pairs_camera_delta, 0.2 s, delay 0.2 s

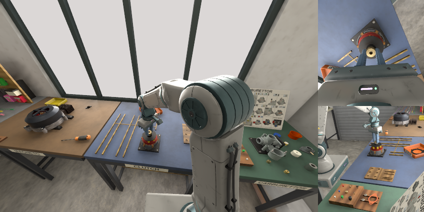R -59 156 643, 0 80 60, -63 46 -63, 26. Base. Camera 618, 0 -80 -60

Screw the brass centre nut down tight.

position x=+1 y=-1 z=-1 rotation rx=+0.0 ry=-9.5 rz=-7.0 grip=+11 | base forward=+0 left=+0 turn_left=+0.0
